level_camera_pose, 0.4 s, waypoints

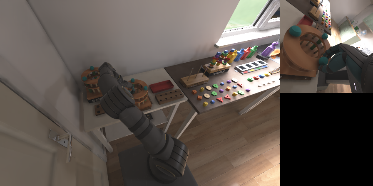R -75 575 492, -1 100 0, 99 1 -11, 31, tips 12 17 105, 20 61 105, 5 60 105. Base. Camera 743, 0 76 64, 100 0 0
R481644373499600500599501489031t500500500i500500500m500500500 B500500500

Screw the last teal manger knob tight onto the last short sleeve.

R481644373500600500564500577038t500497500i500502500m500504500
